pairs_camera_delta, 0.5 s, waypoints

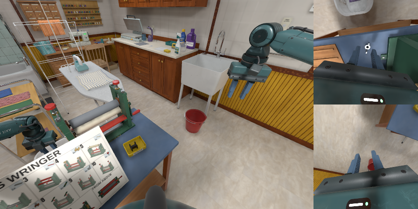R 316 -38 486, -1 79 62, -97 -17 20, 34. L -553 244 641, -1 79 61, 92 -24 32, 33. Base. Camera 623, 0 -79 -62

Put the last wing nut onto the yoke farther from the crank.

R: position x=+0 y=+0 z=+0 | L: position x=+5 y=+23 z=+22 rotation rx=-0.1 ry=-0.2 rz=+0.3 | base forward=+0 left=+0 turn_left=+0.0
